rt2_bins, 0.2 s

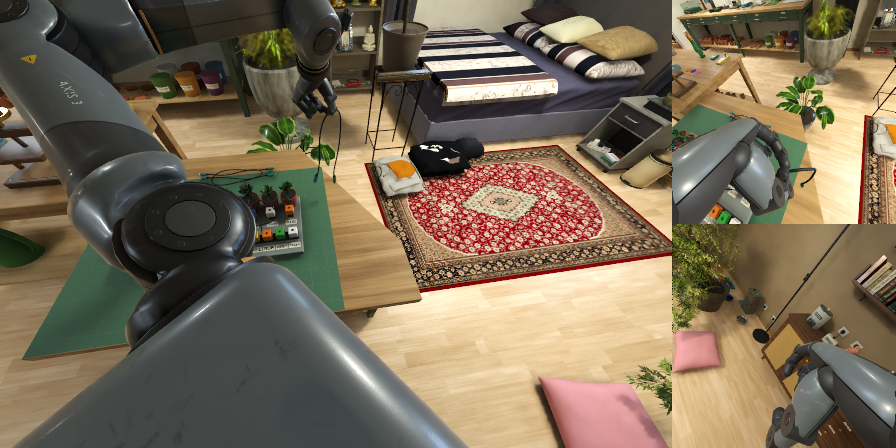R 391 -338 298, -1 0 -100, -20 -98 0, 28, tips 17 16 108, 27 77 109, 6 44 75, -13 40 67. L 503 455 313, 38 -24 -89, 12 -94 31, 0, tips 18 -38 108, 24 -50 109, 6 -45 64, -14 -43 56. Base. Head 43 54. Camera 103 50 622, 42 40 -81, 68 -73 0

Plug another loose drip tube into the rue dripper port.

0 128 128 128 128 128 128 181 128 128 128 128 128 128 128 128 128 128 128 128 118 94 125 126 140 113 254 128 128 128 128 128 128 128 128 128 128 128 128 128 128 128 128 128
